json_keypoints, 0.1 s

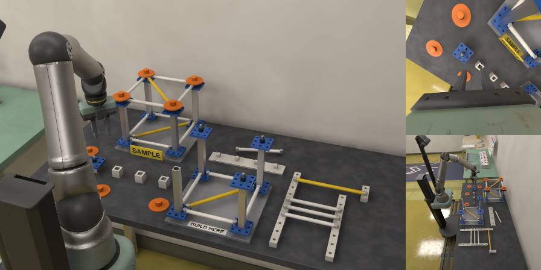R 458 195 158, 0 -1 -100, 72 -69 1, 31. Base. Camera -714 -633 1032, 78 31 -54, 36 -93 -2
{"arm": {"points": [457.5, 195.9, 278.2, 439.2, 212.4, 158.0, 476.1, 177.2, 158.4]}, "base": [0.0, 0.0, 0.000]}

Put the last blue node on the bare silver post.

{"arm": {"points": [451.5, 230.0, 248.2, 433.4, 247.9, 128.2, 469.9, 212.3, 128.2]}}
